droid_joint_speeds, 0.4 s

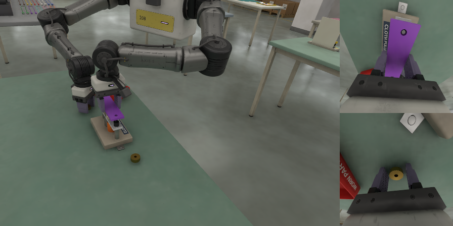R joints 71 20 -96 88 72 -78 -36, 511 -42 14, 0 0 -100, 96 30 0, 44. L joints 74 30 -81 88 76 -90 -63, 571 137 120, 0 -1 -100, 86 -50 0, 43. Torso joints 380. Base. Camera 1062 594 539, -75 -36 -55, -48 87 9

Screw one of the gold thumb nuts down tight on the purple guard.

[0.00, 0.00, 0.00, 0.00, 0.00, 0.00, 0.00, 0.94, 0.00, 0.00, 0.00, 0.00, 0.00, 0.00, 0.00, 0.65, 0.000, 0.000, 0.000, 0.000]
